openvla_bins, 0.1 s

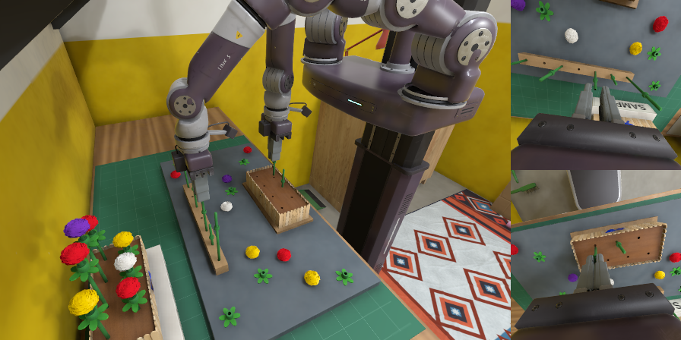R 56 -44 792, -1 83 56, 43 51 -75, 5. L -126 52 615, 1 82 57, 42 51 -75, 18. Base. Camera 564, 0 -82 -57

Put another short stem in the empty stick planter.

128 131 131 128 128 128 0 128 135 133 128 128 128 48 128 128 128
